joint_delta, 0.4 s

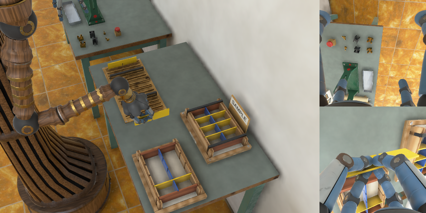R joints -27 -20 30 123 10 -81 45, 508 -307 155, 41 1 -91, 66 -69 29, 7, tips 0 -13 178, 12 -1 178, -1 13 178, -13 1 178. L joints -51 -54 74 130 53 -98 51, 324 558 281, 8 -1 -100, -65 -76 -4, 195, tips 0 110 179, 110 0 179, 0 -110 179, -110 0 179. Torso joints 645. Base. Camera 183 -1350 1487, 23 61 -76, 94 -35 0

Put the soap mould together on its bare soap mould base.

R533524638458588490340493t500511494i485503491m503485491r516495490 L500500500499500501499500 B500500500
